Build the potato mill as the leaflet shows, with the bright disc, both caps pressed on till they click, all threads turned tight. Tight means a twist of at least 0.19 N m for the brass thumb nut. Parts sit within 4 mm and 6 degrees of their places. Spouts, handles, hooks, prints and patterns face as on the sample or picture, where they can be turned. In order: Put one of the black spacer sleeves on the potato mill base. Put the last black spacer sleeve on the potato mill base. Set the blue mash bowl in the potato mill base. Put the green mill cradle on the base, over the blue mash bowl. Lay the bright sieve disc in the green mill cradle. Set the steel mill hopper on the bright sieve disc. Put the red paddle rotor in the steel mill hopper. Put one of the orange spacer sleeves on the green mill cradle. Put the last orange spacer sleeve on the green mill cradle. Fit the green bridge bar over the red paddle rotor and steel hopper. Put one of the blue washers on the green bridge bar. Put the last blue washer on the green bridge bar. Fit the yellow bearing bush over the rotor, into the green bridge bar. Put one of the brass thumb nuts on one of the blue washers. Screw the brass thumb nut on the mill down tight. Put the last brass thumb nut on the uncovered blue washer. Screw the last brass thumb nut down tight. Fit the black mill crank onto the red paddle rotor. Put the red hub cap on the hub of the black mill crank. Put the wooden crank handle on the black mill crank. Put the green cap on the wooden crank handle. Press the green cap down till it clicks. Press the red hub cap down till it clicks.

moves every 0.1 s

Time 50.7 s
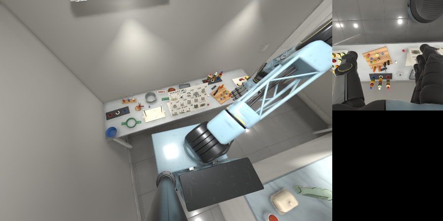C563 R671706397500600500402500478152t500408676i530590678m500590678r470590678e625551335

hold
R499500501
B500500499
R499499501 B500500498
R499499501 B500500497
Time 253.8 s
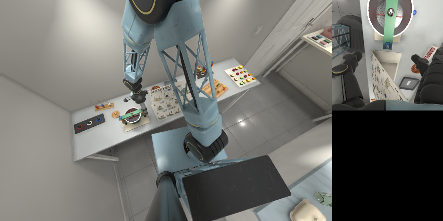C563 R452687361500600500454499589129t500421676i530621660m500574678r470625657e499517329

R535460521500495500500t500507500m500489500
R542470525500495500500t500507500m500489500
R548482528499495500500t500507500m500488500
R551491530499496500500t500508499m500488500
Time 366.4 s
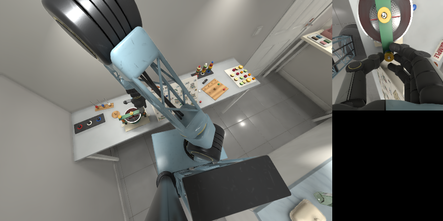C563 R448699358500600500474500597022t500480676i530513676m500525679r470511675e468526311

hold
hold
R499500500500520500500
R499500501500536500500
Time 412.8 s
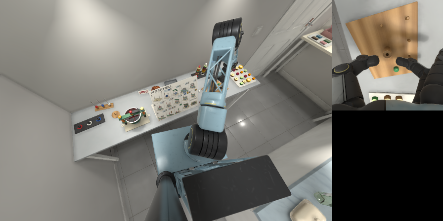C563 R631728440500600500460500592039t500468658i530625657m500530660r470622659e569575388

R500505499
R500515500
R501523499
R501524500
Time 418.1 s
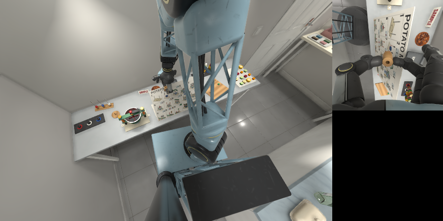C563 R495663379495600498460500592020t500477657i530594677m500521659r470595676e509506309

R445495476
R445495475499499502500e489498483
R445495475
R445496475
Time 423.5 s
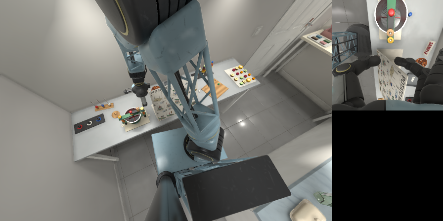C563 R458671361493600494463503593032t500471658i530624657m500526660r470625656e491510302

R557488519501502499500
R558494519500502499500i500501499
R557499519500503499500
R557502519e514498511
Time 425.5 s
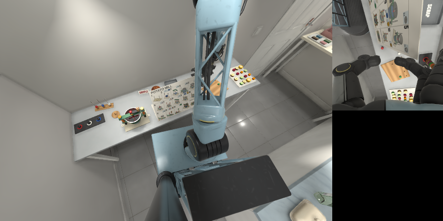C563 R570672407495600498479501598032t500471658i530625657m500526660r470625656e526517343

R549503534501502499500
R550502533501503499500
R551502533501503499500
R550502533501503499500
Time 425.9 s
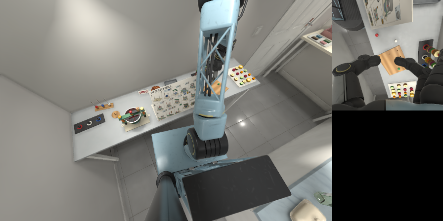C563 R590673420496600499483500599032t500471658i530625657m500526660r470625656e535525355

R550502534501502499500e522524529
R550502534502502499500e522525528
R550502534502502499500
R550503533501503499500
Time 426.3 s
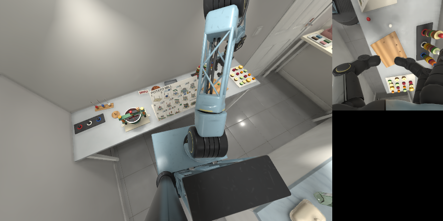C563 R608674432497600500485500599032t500471658i530625657m500526660r470625656e544536366

R551505533501503499500
R550508533
R548514532502502499500e531537523
R545522530502503499500
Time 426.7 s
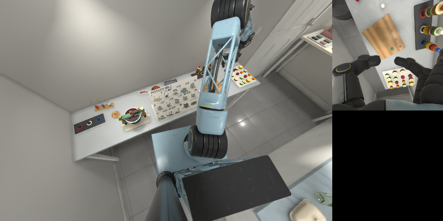C563 R630678447498600500489500599032t500471658i530625657m500526660r470625656e557549376

R540533527
R535541524501502499500
R527550517501503499500
R518555512502503499500
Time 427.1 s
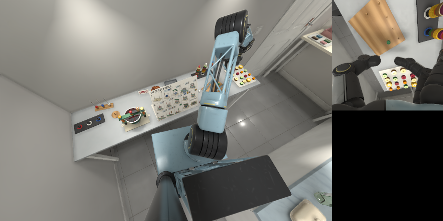C563 R643695455498600500493500600032t500471658i530625657m500526660r470625656e569568385

R509559507502502499500e512539514
R504560504502502499500e507537513
R500560501502503499500e505536512
R499556500
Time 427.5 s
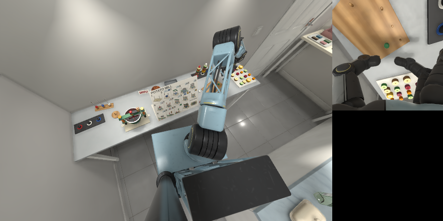C563 R646716457499600502496498600032t500471658i530625657m500526660r470625656e575584390

R499546499501502499500
R499533499
R499517500
hold
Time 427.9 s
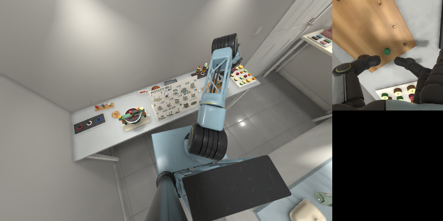C563 R646730457499600502498498600032t500471658i530625657m500526660r470625656e576594392

hold
hold
hold
hold
R500507500
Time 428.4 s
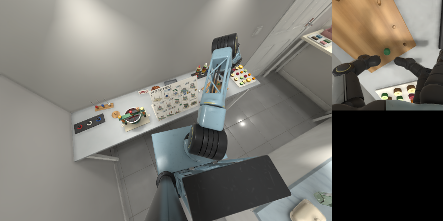C563 R645730457500600503497497600032t500471658i530625657m500526660r470625656e576593392

R500515500
R499521500
R499520500
R499515500
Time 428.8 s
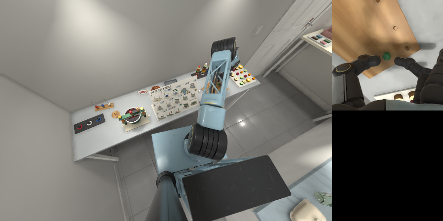C563 R645738457499600502497498600032t500471658i530625657m500526660r470625656e578598393

R500511499
R501506500
hold
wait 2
Rt500503500m500496500
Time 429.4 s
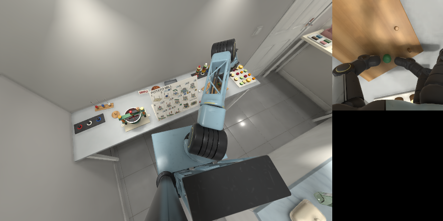C563 R645740457499600502497498600032t500471658i530625657m500526660r470625656e578600393

Rt500507500m500493500
Rt500510500m500490500
Rt500511500m500493500
Rm500495500
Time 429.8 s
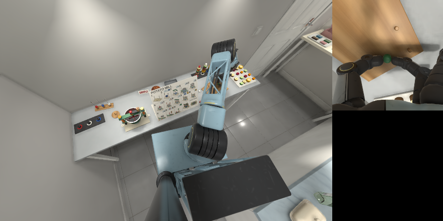C563 R645740457500600503497497600018t500478658i530625657m500519660r470625656e578600393

Rt500496500m500498499
Rt500496499i500496503m500494497r500497503
Rt500497498i500493506m500493496r500494505
Rt500502498i500493506m500494497r500493506
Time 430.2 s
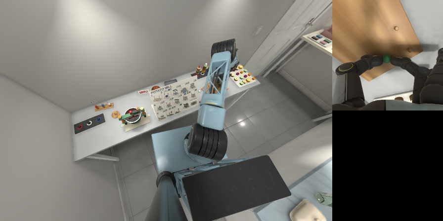C563 R645740457500600502497497600016t500477658i530622659m500516659r470623658e578600393

Ri500492506m500496499r500492506
R500498500t500504499i500492506r500492506
R500494500i500492506r500492506
R500487500i500492505r500492505
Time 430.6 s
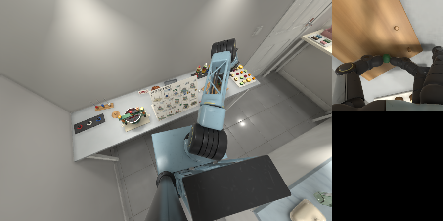C563 R645740457499600502498497600014t500478658i530613666m500516660r470613666e578600393

R500480500t500504499i500493505m500495498r500492505
R500469500i500495503r500493504e492478497
R500456500500499500500i500496502r500495503e491471496
R500445500500498501500e491465493
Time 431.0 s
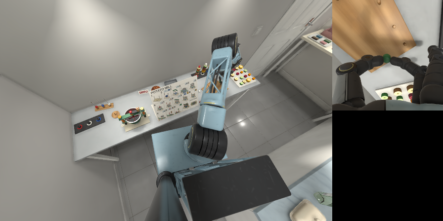C563 R645728457500600503497497600014t500478658i530605671m500516660r470605671e576591392

R499441500499497501500e493464491
R500441499499497501500e493463489
R499440500e493463488
R497440498499498501500e491464487
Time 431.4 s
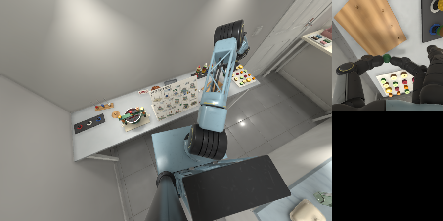C563 R645704457499600503494497600014t500478658i530604672m500516660r470604671e573576387

R492441496499497501500e488465487
R484444493499497501500
R475448488499498501500
R467454484499498501500
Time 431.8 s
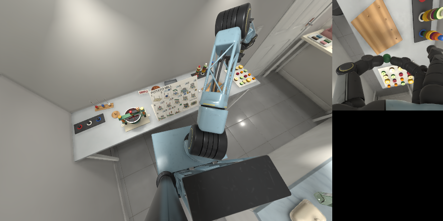C563 R641684454498600502490497599014t500479658i530604672m500516660r470604671e566560381

R459463480499498501500
R453475477499497501500e466461479
R448484475e465465479
R447492473499498501500e466470479
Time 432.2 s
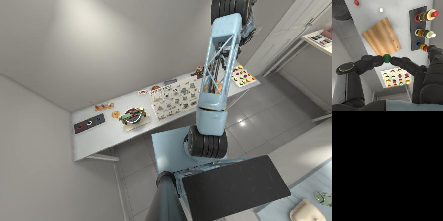C563 R622670445497600503487497599014t500479658i530604671m500516660r470604671e553543372

R446497473499497501500e468473479
R446500473499497501500e470475479
R445500473499497501500e472476478
R446500473498498501500e473478477
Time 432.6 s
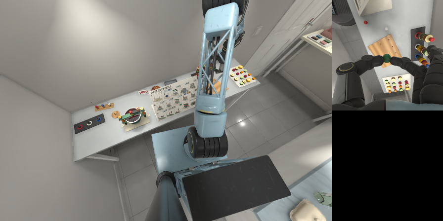C563 R600669434496600502483497599014t500479658i530604671m500516660r470604671e541532363

R447500473499498501500e475480476
R447500473499498501500e476481476
R446500473499497502500e477482475
R446499473
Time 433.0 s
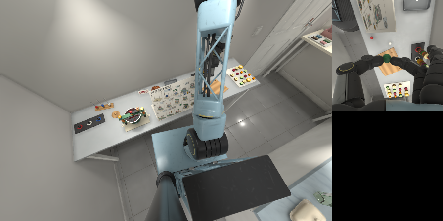C563 R578669424495600501480498598014t500479658i530604671m500516660r470604671e531524353

R446500473499498501500
R446500473499497501500
R446500473499497501500
R447500474499498501500
